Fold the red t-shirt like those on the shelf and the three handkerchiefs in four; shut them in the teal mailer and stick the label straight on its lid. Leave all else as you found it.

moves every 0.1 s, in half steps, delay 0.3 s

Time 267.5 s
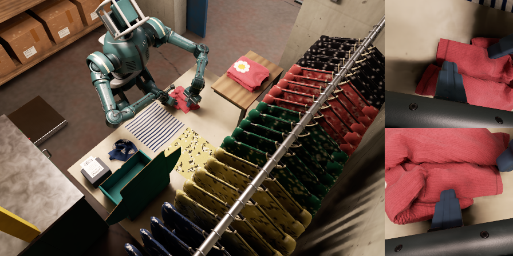C557 R487872532549582530574479436000e408817463 L506865524476597498431484570000e525818600

hold
R503502500
R503502500
R501504502
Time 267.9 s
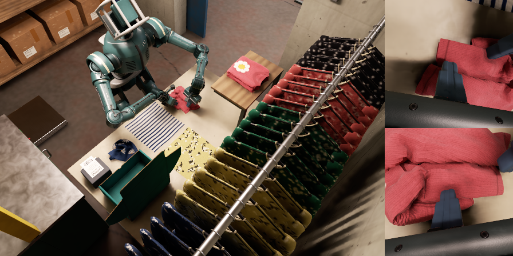C557 R487873533549582530574479436000e408818463 L506865524476597498431484570000e525818600

hold
hold
hold
L497512500
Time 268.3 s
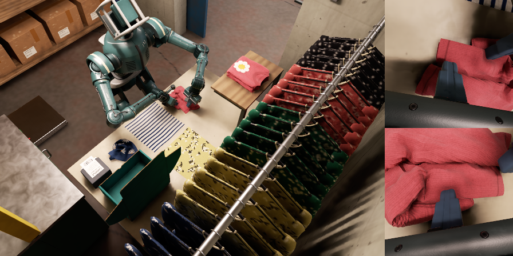C557 R487873533549582530574479436000e408818463 L506865524476597498431484570000e525818600

R501502502 L496524498
L497530497
L500528500
L509516511503502497500
R502502499 L520504523508502493500
